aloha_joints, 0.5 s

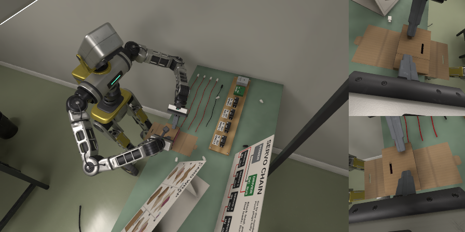R joints 52 38 -49 96 -86 78 -51, 453 -79 59, -6 67 -74, 100 9 1, 0. L joints 53 35 -58 103 -95 61 -32, 444 0 57, 8 -74 -67, -99 -10 0, 0. Torso joints 432. Base. Camera 788 -469 1015, -33 46 -83, 87 49 -7
[0.918, 0.611, -1.020, 1.798, -1.653, 1.063, -0.550, 0.00, 0.903, 0.671, -0.863, 1.671, -1.497, 1.369, -0.894, 0.00, 0.432, 0.000, 0.000, 0.000]

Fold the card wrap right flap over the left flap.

[0.933, 0.619, -1.020, 1.818, -1.652, 1.086, -0.522, 0.00, 0.897, 0.674, -0.867, 1.662, -1.498, 1.370, -0.905, 0.00, 0.431, 0.000, 0.000, 0.000]
